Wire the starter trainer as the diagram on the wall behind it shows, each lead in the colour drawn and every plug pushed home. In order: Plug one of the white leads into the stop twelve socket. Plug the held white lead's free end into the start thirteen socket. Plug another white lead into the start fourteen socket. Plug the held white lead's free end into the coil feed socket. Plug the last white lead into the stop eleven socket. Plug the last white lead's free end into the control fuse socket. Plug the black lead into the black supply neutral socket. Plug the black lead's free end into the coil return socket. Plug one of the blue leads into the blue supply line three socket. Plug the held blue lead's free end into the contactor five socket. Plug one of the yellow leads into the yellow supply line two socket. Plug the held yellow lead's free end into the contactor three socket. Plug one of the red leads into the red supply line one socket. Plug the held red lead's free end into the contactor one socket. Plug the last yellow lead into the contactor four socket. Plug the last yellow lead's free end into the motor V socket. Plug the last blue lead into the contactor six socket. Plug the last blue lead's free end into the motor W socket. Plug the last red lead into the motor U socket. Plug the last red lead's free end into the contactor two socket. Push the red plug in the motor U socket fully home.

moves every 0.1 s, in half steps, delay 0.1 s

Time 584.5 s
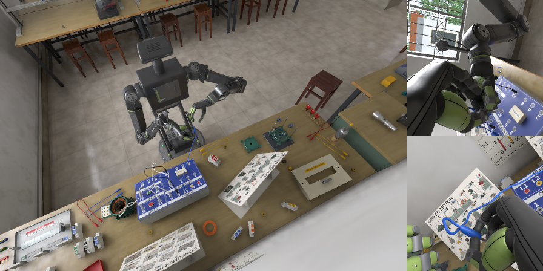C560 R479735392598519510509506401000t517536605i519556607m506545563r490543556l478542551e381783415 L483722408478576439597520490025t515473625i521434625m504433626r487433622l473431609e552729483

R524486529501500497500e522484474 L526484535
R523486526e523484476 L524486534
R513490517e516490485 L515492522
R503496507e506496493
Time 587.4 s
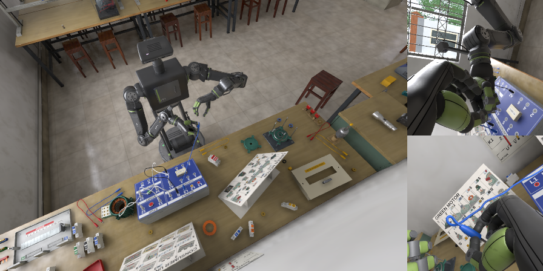C560 R484733398598517510509507401000t517536605i519556607m506545563r490543556l478542551e385781411 L488720414478576439597520490025t515473625i521434625m504433626r487433622l473431609e554728490

hold
hold
hold
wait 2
L492504486
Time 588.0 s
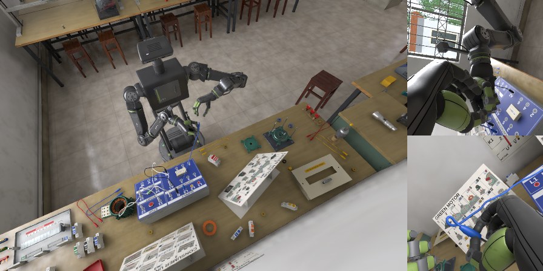C560 R484733398598517510509507401000t517536605i519556608m506545563r490543556l478542551e385781411 L488720414478576439597520490025t515473625i521434625m504433626r487433622l473431609e554728490

L491510469501500497500
L488514464
L488514464501500497500e492502469
L488512464e492500469
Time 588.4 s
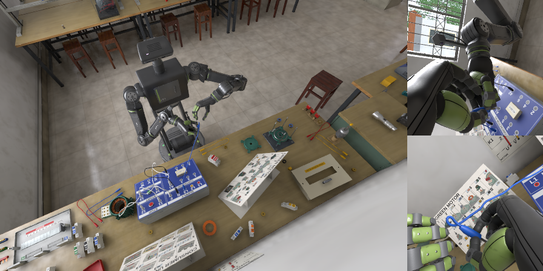C560 R484733397598517510509507401000t517536605i519556608m506545563r490543556l478542551e385780411 L486723407479577440598519490025t515473625i521434625m504433626r487433622l473431609e552729483

L488510464499500498500
L490510463
L491508465499500498500
L494504479
